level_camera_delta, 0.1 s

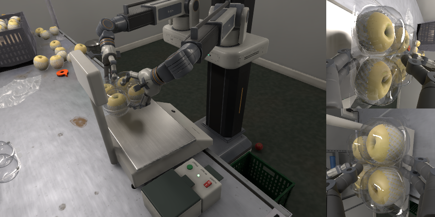R -239 463 822, 14 59 -79, -40 77 50, 64, tips 0 -39 145, 12 45 146, -12 40 146. L -161 467 722, -73 59 34, -39 -77 50, 71, tips 0 45 145, 12 -40 147, -12 -47 146. Camera 681, -5 60 80, 100 8 0

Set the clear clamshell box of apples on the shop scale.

R542500462501500501485t500508499i500492499m500492499 L540500462499500499485t500493499i500509499m500508500
